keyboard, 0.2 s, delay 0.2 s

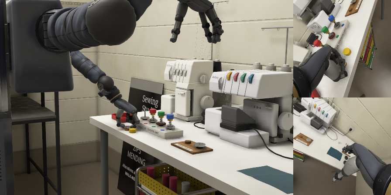R 124 -4 1038, 0 100 0, 91 0 42, 96, tips 15 -12 123, 21 106 124, 4 106 125, -13 107 122, -28 104 102. L -80 389 1648, 0 100 0, -97 0 23, 10, tips 18 -29 107, 18 -64 108, 7 -44 65, -10 -41 58, -22 -40 53. Base. Camera 1134, 0 15 99, 100 -1 0

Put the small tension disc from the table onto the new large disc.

L> d1 r32 w2 x10 middle 0 -1 -1 ring 0 -1 -1
